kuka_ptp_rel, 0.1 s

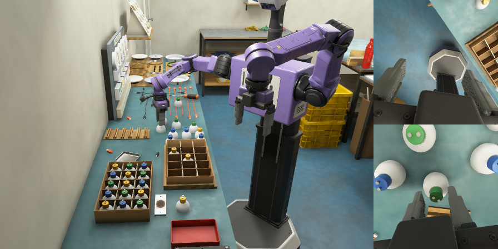R joints 117 107 55 126 -68 -105 -103, 343 -434 58, 0 0 -100, 38 93 0, 40. L joints 156 15 17 81 8 -95 43, 536 242 339, 0 0 -100, 0 -100 0, 94. Torso joints 738. Base. Camera 1312 730 778, -63 -64 -44, -71 70 1

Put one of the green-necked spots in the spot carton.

; hold
